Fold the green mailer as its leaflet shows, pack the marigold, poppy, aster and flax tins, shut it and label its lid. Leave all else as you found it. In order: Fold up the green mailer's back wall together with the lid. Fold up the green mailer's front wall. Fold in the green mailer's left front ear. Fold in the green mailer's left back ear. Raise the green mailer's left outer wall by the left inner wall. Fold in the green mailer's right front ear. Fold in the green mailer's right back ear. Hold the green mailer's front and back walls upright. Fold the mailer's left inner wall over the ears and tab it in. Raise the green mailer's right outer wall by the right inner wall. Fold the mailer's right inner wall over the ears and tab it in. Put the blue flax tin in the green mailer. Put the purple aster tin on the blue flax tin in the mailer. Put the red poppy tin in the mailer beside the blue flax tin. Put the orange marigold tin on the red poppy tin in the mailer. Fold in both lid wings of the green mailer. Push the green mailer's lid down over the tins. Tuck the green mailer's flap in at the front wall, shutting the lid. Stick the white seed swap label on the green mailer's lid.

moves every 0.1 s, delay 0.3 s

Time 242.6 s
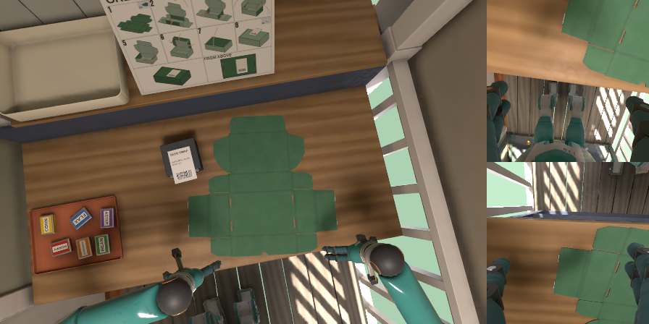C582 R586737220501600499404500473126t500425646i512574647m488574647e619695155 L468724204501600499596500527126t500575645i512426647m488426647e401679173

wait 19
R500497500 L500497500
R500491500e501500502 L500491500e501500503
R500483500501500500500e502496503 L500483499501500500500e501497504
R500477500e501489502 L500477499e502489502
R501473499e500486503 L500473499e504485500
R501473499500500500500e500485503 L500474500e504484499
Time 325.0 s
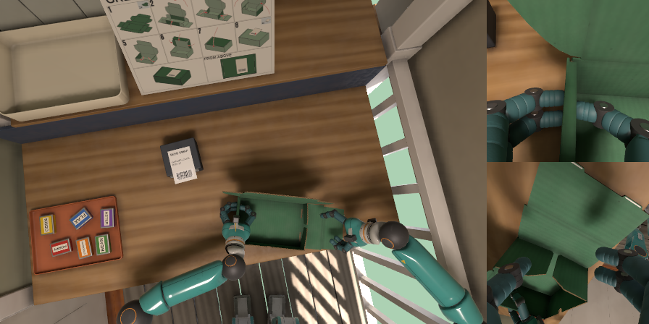C582 R577756230458591498550521416060t500454645i512532633m488531632e646697171 L500765251506565576600501492004t500512629i512491630m488490630e430721174

R507501499507484497500t500510493i500498499m500498499
R507501499507484497500t500498501m500499500
R507501499506485496500t500499499
R507501499506485496500t500501496
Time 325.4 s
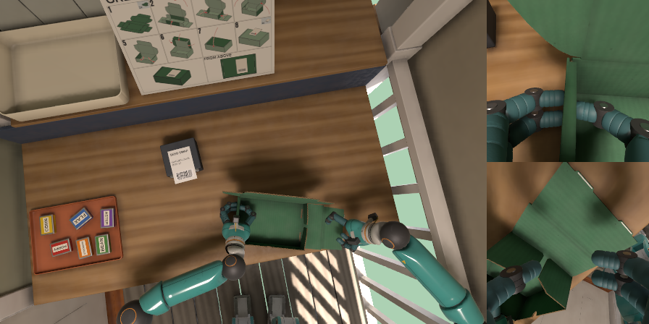C582 R580756230463593497569526433046t500467633i512531631m488531631e646697171 L500765251506565576600500492004t500512629i512491630m488490630e430721174

R507501499506484496500t500504498i500497499m500497499
R507501499506484496500t500499500i500500499m500500499
R507501499507485497500t500501498i500501500
R507501499507485497500m500501500
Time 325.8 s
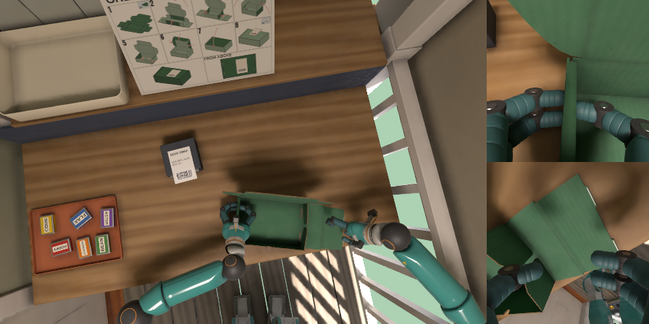C582 R583756230469595498585527454045t500467632i512529630m488529631e646696170 L500765251506565576600501492004t500512629i512491630m488490630e430721174

R507501499506484496500
R507501499506484496500
R506501499506485497500
R505501499505490498500
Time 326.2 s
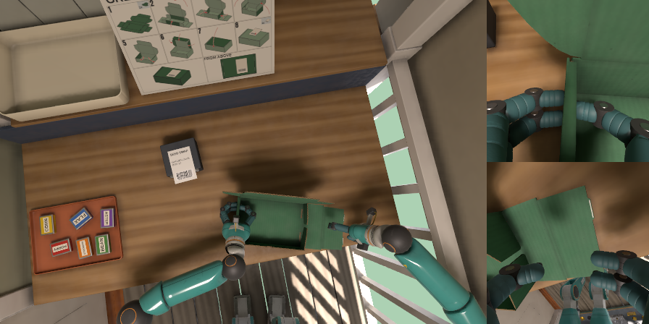C582 R586757229473596500593526475045t500468630i512530631m488530630e647695169 L500765251506565576600501492004t500512629i512491630m488490630e430721174

R502500500502496499500
hold
hold
hold
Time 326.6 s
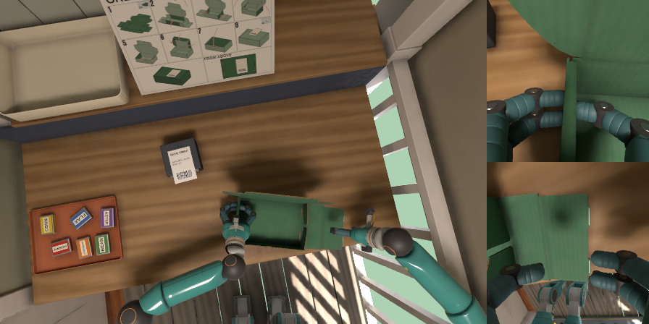C582 R588757229476597502597524491045t500468629i512531631m488530630e648695168 L500765251506565576600501492004t500512629i512491630m488490630e430721174

B502504499
B507512495
B511519492
B512521492
B509516494
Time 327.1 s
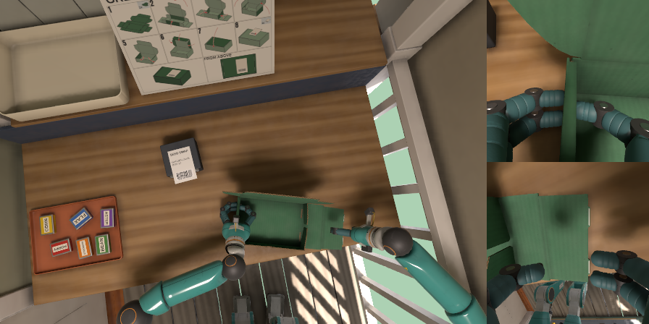C582 R588757230476597502596524490045t500468629i512531631m488530630e647695169 L500764252506565576600501492004t500512629i512491630m488490630e428721176

B505508497
hold
hold
hold
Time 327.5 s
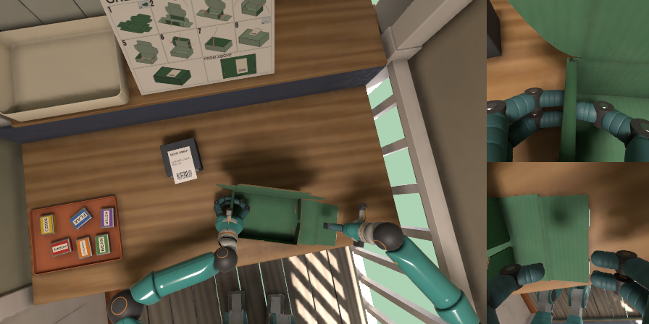C582 R582757233476597503596524488045t500468629i512531631m488530630e641695171 L495765257508565576599500490004t500512629i512491630m488490630e423721181

hold
hold
hold
R500509501 L500500500500502504500
